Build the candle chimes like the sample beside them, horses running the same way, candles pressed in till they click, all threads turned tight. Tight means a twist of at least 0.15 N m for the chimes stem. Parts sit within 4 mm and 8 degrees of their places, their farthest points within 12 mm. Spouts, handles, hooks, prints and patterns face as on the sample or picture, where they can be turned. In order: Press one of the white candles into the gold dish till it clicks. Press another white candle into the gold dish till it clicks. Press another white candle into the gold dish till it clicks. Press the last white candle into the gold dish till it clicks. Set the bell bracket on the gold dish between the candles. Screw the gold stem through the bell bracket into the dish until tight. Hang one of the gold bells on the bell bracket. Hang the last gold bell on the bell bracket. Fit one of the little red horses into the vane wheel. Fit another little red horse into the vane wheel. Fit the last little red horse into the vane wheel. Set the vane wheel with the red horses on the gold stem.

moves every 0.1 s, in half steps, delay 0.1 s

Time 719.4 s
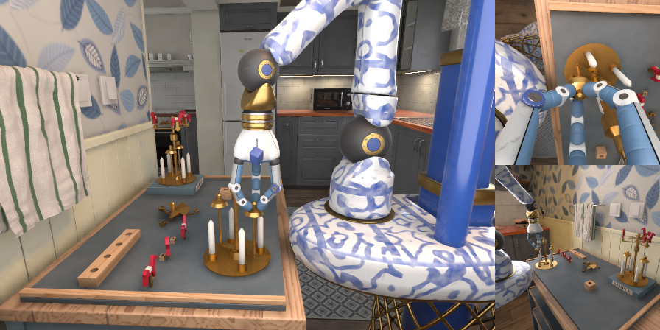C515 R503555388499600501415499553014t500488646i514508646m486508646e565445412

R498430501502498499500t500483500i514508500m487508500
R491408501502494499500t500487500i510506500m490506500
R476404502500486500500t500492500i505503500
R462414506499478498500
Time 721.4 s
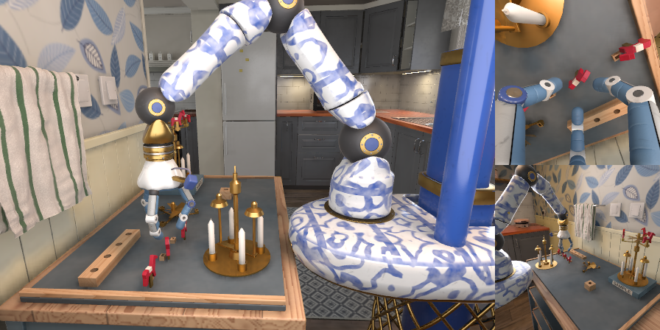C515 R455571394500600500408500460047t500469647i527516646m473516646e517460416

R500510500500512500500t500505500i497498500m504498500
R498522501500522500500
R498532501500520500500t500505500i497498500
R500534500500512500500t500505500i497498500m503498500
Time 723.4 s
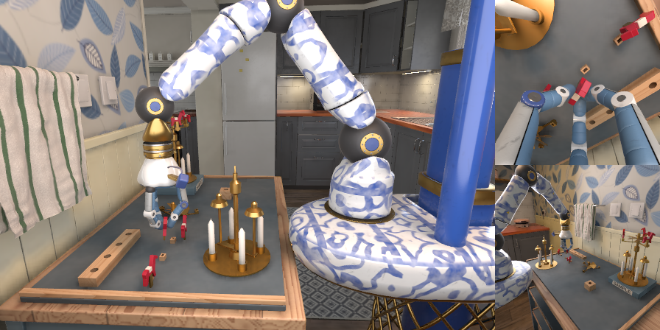C515 R453570400501600500402500480006t500489646i507508643m493508643e517460416

R460468620498552497500
R459482625498554497500
R458492628498554497500
R458500628500554496500
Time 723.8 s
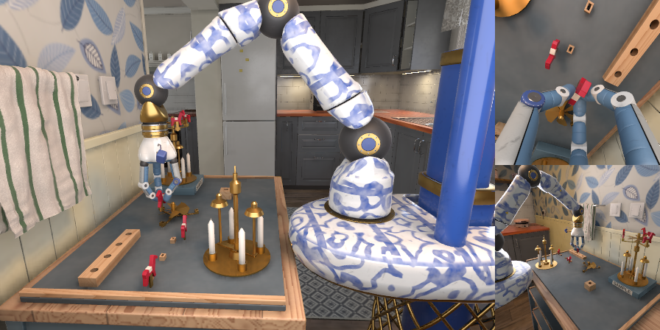C515 R445564424503600497402503518006t500489646i507508643m493508643e516462424

R459508625500554496500
R459516622500554496500
R465530612500548496500
R470542596500542496500
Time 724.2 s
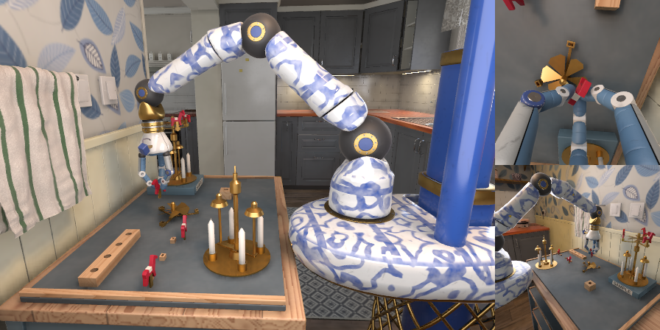C515 R436566451505600495416507554006t500489646i507508643m493508643e507471433

R479546560501526497500
R491542528503512501500
R498524508
hold
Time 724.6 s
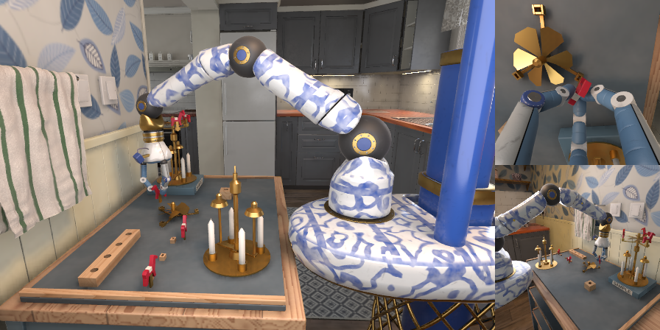C515 R433575462506600494427509568006t500489646i507508643m493508643e500482440

hold
R499500498500500500500
hold
hold
R500502500497500495500
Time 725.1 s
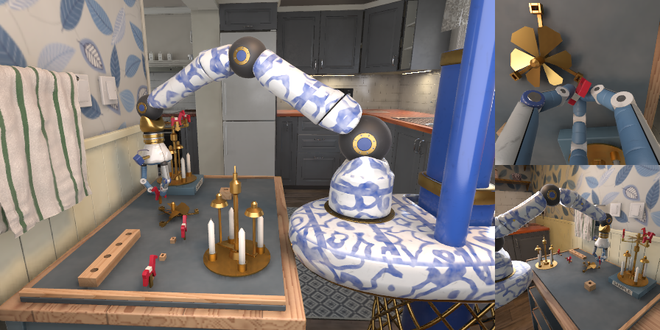C515 R433576462506600494427508568006t500489646i507508643m493508643e500482440

R500506500497500490500
R499514503498500492500
R500520500
R500514500
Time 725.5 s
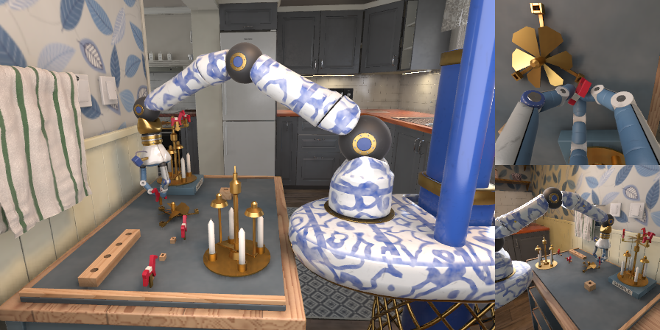C515 R433577462511599493427513567006t500489646i507508643m493508643e498486441

hold
hold
R500500500
R500494500
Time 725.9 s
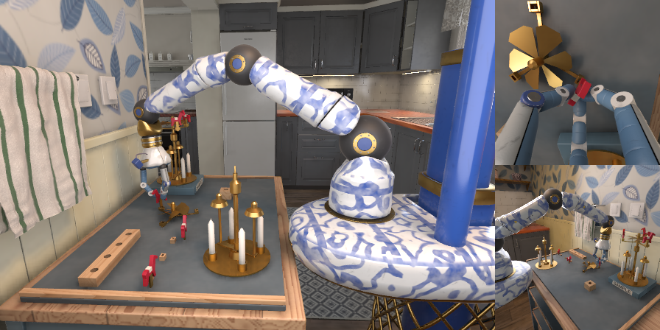C515 R433578462511599493427513568005t500489646i506508643m493508643e497486441

R500488500
R500486500
R500490500
hold
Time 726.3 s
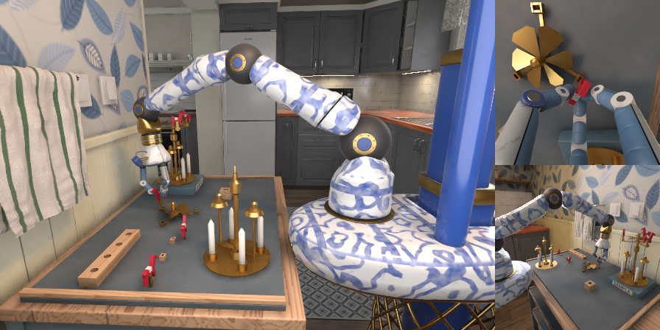C515 R433577462511599493427513568005t500489646i507508643m493508643e498486441

hold
hold
R500502500497498499500
R499506503
R499514503
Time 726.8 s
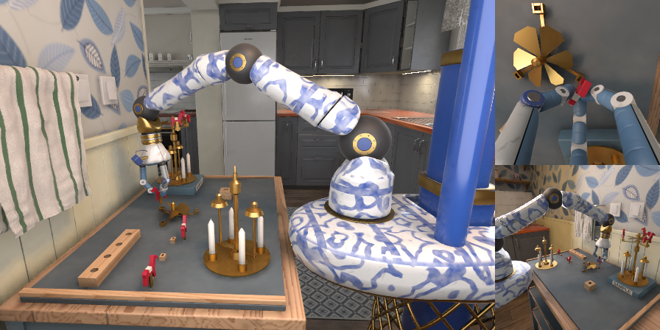C515 R433576462511599492427514567005t500489646i507508643m493508643e498486441

R500518500
R500514500
hold
hold
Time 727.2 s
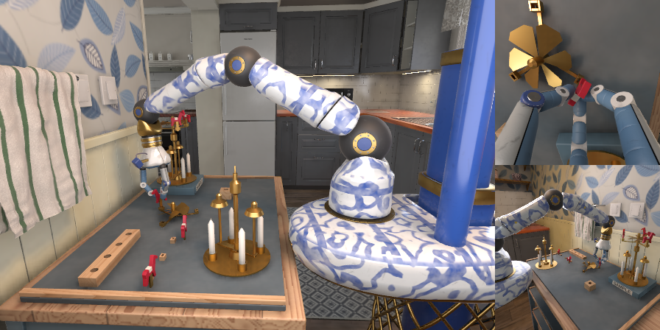C515 R433578462511599491427514567005t500489646i506508643m493508643e497487441

R500500500
R502494499
R500490500
R500486500
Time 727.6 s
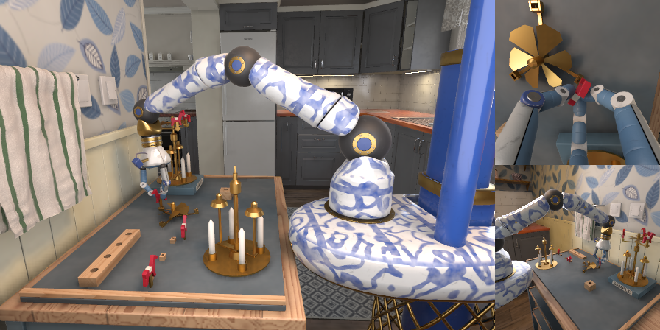C515 R433578462511599491427514567005t500489646i506508643m493508643e497487441

R500490500
hold
hold
hold
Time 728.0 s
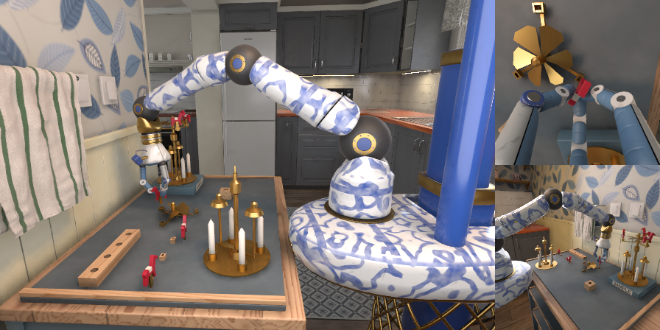C515 R432576462511599491427514567005t500489646i506508643m493508643e497486441

R503502501498500501500
R503506501
R503514501
R503518501
R501514502
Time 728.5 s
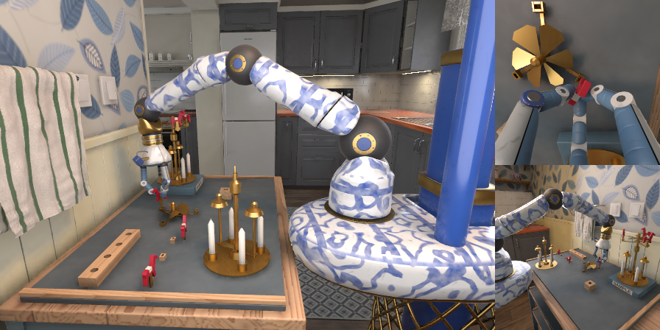C515 R433578462511599491427514567005t500489646i506508643m493508643e497486442

R500508500
hold
hold
R500500500
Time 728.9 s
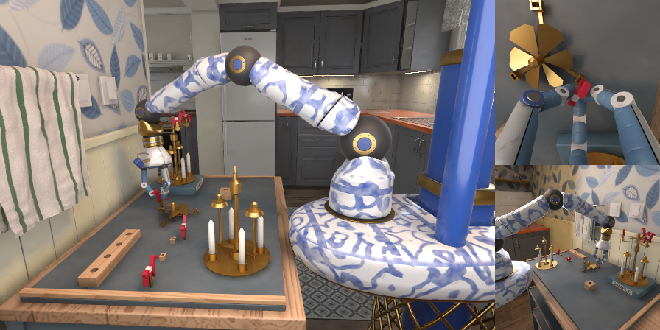C515 R433579462511599491427514567005t500489646i506508643m494508643e497487442

R500494500
R500490500
R500486500
hold
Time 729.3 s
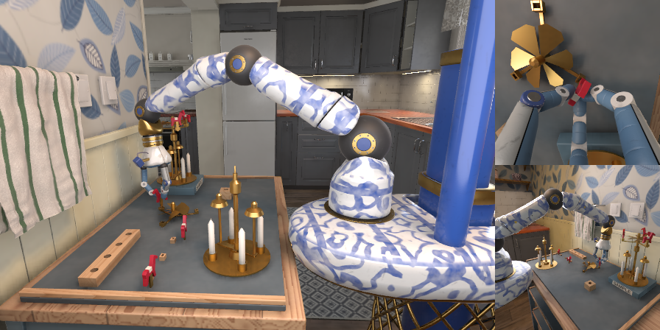C515 R433578462511599491427514567005t500489646i506508643m493508643e498486442

hold
hold
R499502498500502500500
R495506496499502498500
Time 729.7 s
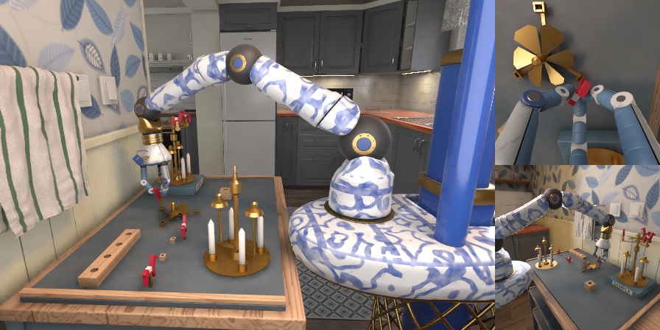C515 R433577462511599491427514567005t500489646i506508643m493508643e498486442

R495512496
R499518498
hold
hold
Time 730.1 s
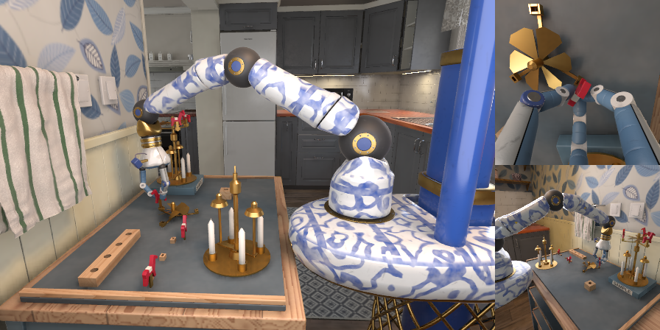C515 R432579462511599490427515567005t500489646i506508643m494508643e497488442

hold
hold
R500502500
R500496500
R500490500
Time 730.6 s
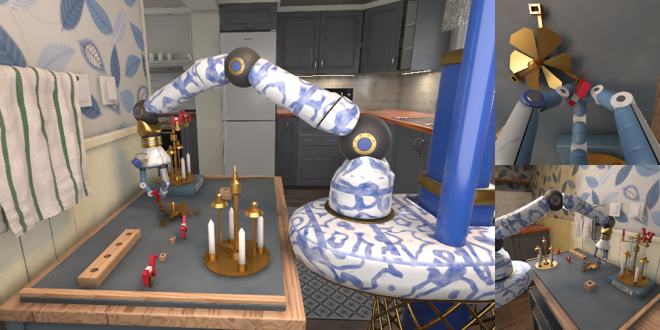C515 R432579462511599490427515567005t500489646i506508643m494508643e497488442

R500486500
hold
hold
hold
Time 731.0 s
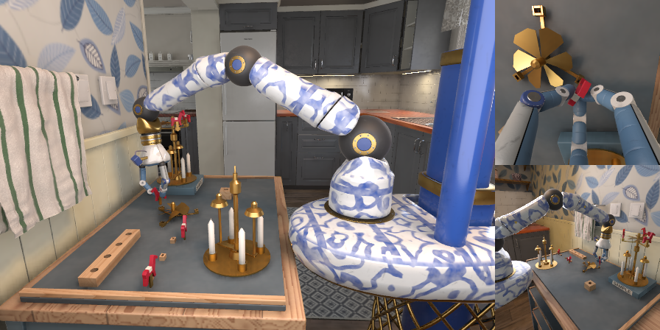C515 R432577462511599490427515567005t500489646i506508643m494508643e497487441

R503502501
R505506501
R505512501
R503516501
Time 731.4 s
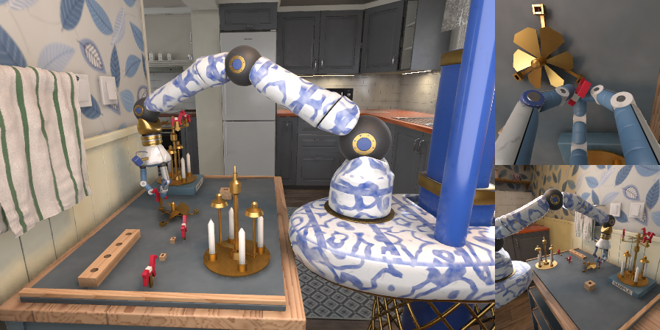C515 R433578462512599490427515567005t500489646i506508643m494508643e497487441

R500512500
hold
R500500500
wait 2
R500502500
R500504500
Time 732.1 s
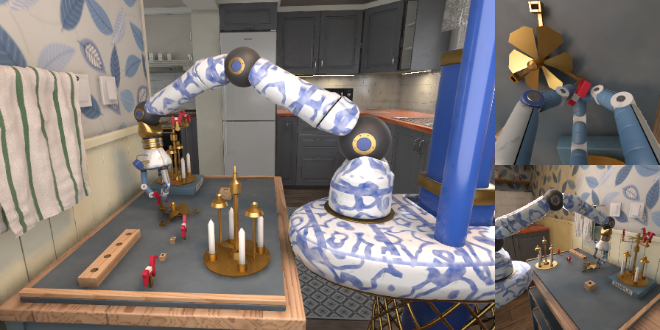C515 R433580462512599490427515567005t500489646i506508643m494508643e497487442

R500504500
hold
hold
hold
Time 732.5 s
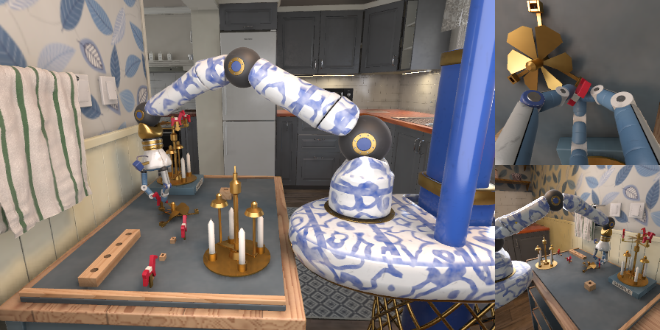C515 R433580462512599490427515567005t500489646i506508643m494508643e497488442

R500502500
R502506499
hold
R500502500
hold
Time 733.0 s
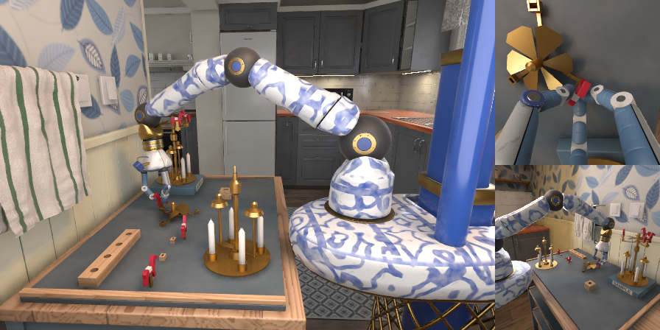C515 R433581462511599490427515567005t500489646i506508643m494508643e497488442

hold
hold
R500500500
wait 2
Rt500511495
Rt500504497i501497499m499497499
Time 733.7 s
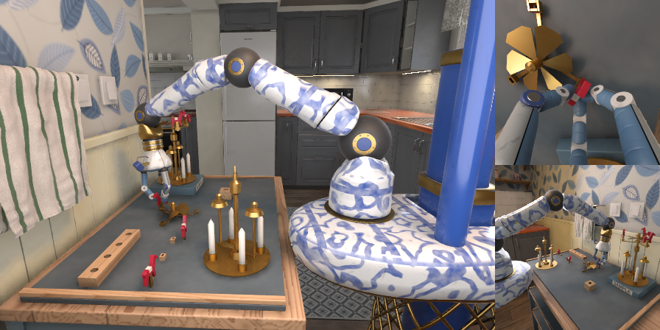C515 R433581462512599490427515567005t500489646i506508643m494508643e497488442

Rt500490499i512503502m488503502
Rt500482500i519507503m481507503
Rt500481501i520508504m480508504
R500496500t500488501m488506502
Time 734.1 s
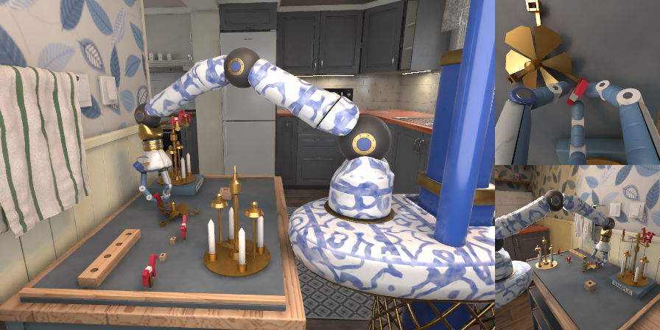C515 R433581462512599490427515567029t500476646i519511645m481511645e497488442

R500480500t500496500i505503501m495503501
R500460500
R503442498
R507436489500496500500
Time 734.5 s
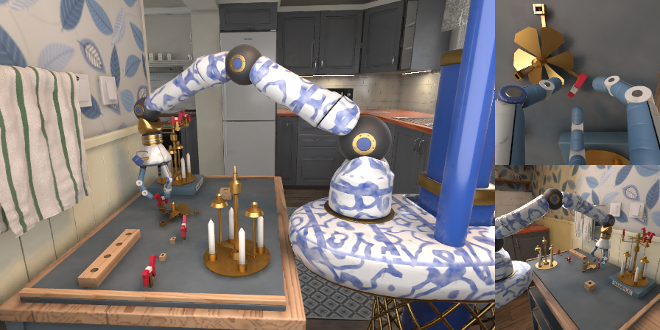C515 R433575462511599490427515567046t500469646i527516647m473515646e498486441

R520444466499484503500
R534460439500472507500
R549480412501462509500e556424465
R560494392503452510500e562426460
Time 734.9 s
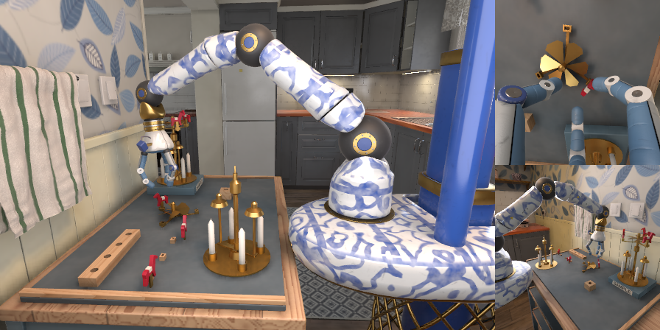C515 R438565453509599492418512556046t500469646i527516647m473515646e504475437

R565508384503448510500
R565516384503450510500
R561522389504452507500
R555524399504456507500
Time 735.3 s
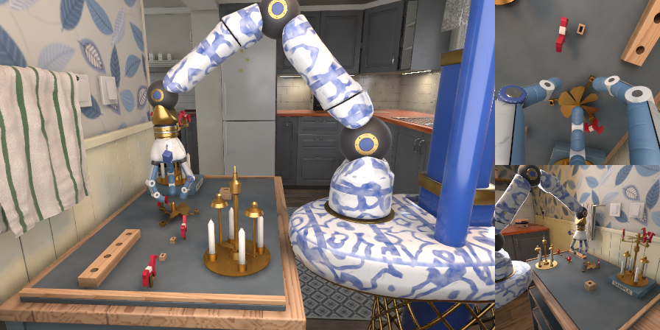C515 R451567429503600497403503523046t500469646i527516647m473515646e517461428

R544520424503466505500
R529512451502476503500
R514506476500488500500
hold
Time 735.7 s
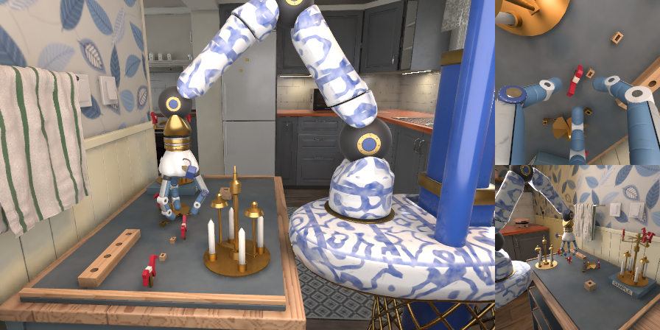C515 R459571415499600500400499501046t500469646i527516647m473515646e522457421

hold
hold
R499510498500498500500t500504500i495497500m504498500
R499522498500494500500
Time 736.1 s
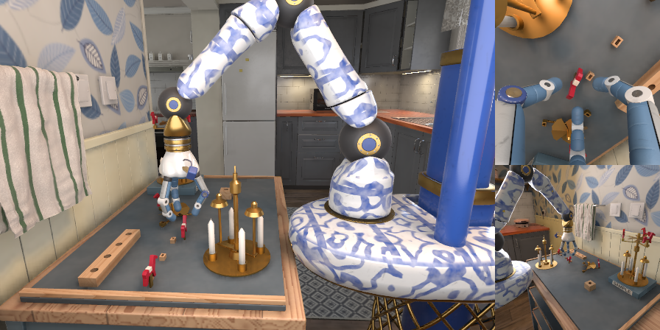C515 R460571414500600500400500500046t500469646i527516647m473515646e522457421

R499532498t500504500i495497500m504498500
R500534500500498500500t500504500i495497499m504497500
R500532500t500504500i495497499m504497500
R502526499t500504500i495497500m504497500
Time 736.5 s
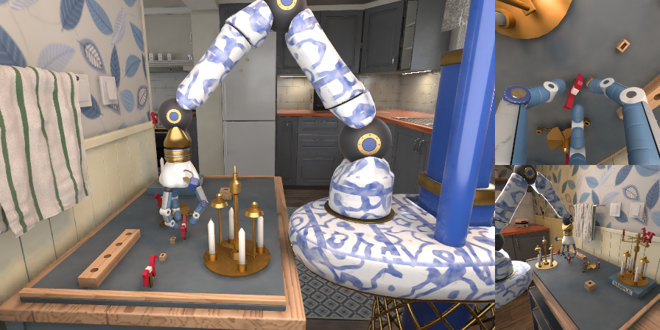C515 R459578414500600500400500497034t500475646i520512647m478513647e519459422

R500514500t500504500m504498500
R500504500t500504500i496498500m504498500
Rt500504500i496497500m504498500
Rt500504500i496497500m504498500
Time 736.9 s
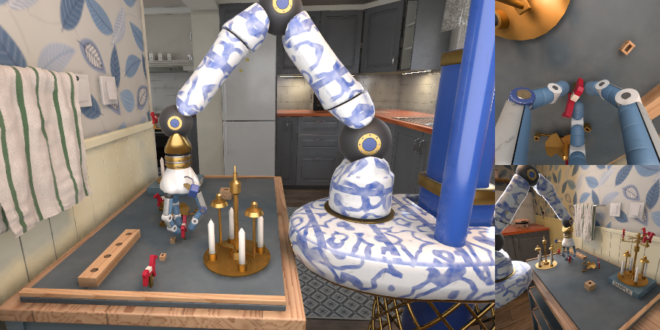C515 R460581414500600500400500497023t500480646i516509647m483510647e517460422

Rt500504500i496497500m504498500
Rt500504500i495497500m504498500
Rt500504500i495498500m504497500
R500496500t500504500i495498500m504497500
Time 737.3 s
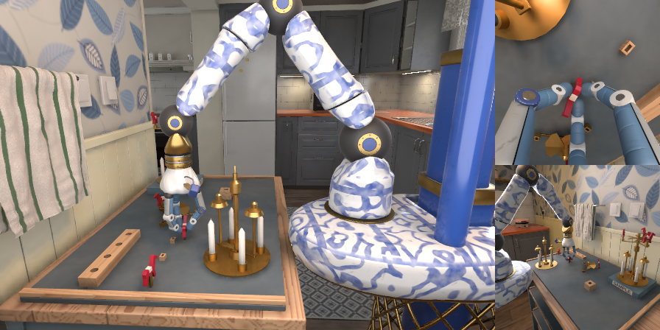C515 R460581414500600500400500497013t500484646i511506647m487508647e517460422

R500482500t500499500i499500500m505497500
R499464503m505497499
R501450513500496500500i501499499m506497499
R501444530501494497500t500506498i494495497m505497497
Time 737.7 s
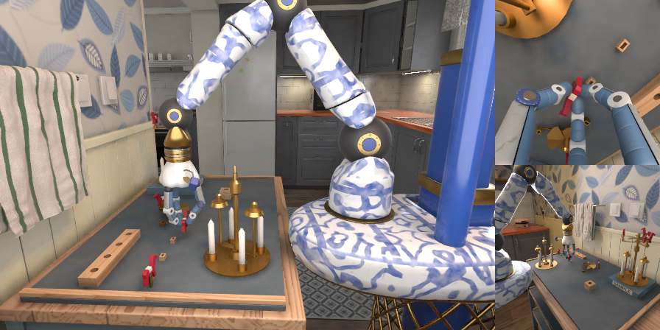C515 R459576414500600500400500497010t500483647i509506647m492505647e519459421

R502454564501488495500t500511496i489493494m508495495
R501470594501482495500t500514494i485491491m510493492
R501490615502478492500i487492492m510492492
R501508619502476492500i489491492
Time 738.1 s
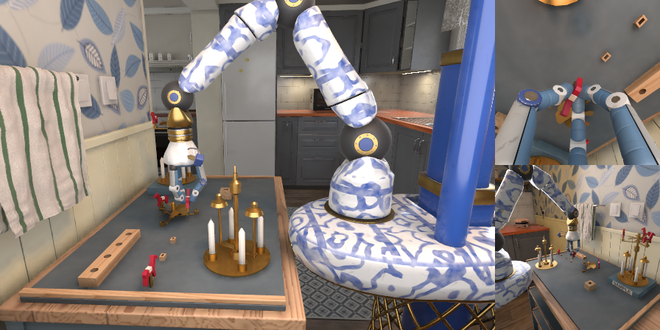C515 R460567429503600500401503486004t500486646i506505646m494505646e524456426

R501524610503478494500i489491493m510492493
R501532594501482495500
R501532562502488496500
R499530531502494499500
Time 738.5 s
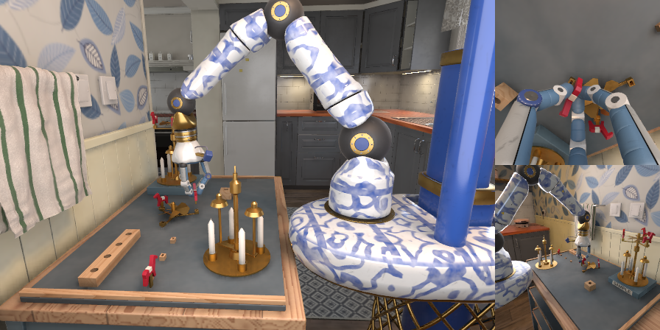C515 R460572451508600501404508472004t500486646i506505646m494505645e520461436

R501518509
hold
Rm509492493
hold
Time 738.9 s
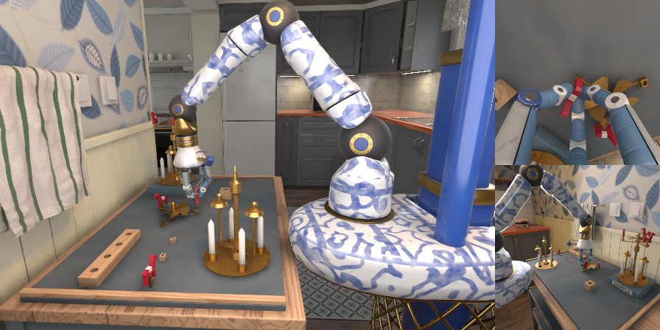C515 R460576453508600502405508470004t500486646i506505646m494504645e518463438

hold
R498502497503498501500i490490492
R499506494506498503500
R500514496
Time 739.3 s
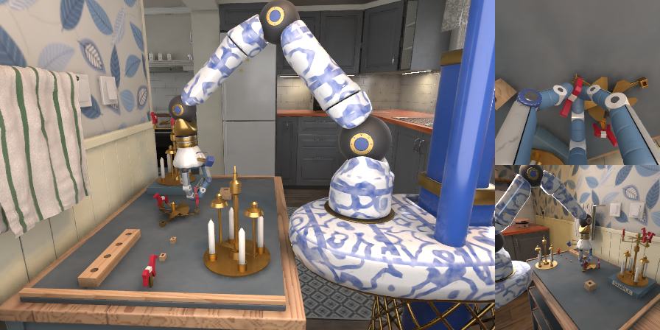C515 R460576453507600504405508470004t500486646i505504646m494504645e518463437

R501520497m508491494
R500516500
hold
hold
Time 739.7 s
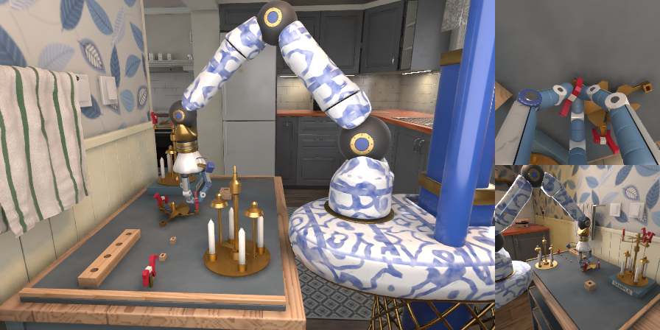C515 R460579453506600505405508470004t500485647i505504646m493504645e517464437

R501506502
R501512502i491490493
hold
hold
